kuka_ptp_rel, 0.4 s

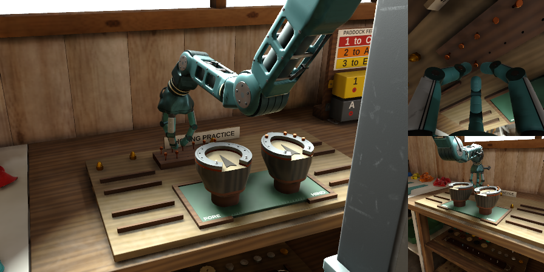R joints -8 28 70 12 -60 162, 596 94 960, 0 0 -100, -91 -41 0, 18, tips 0 -17 153, 15 9 152, -15 8 152. Torso joints 836. Base. Camera -417 442 1417, 85 -36 -38, -39 -92 0

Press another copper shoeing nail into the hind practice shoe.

PTP_REL {A1 -0.06, A2 0.26, A3 -2.50, A4 0.23, A5 2.19, A6 -0.47}
GRIP(17.2)
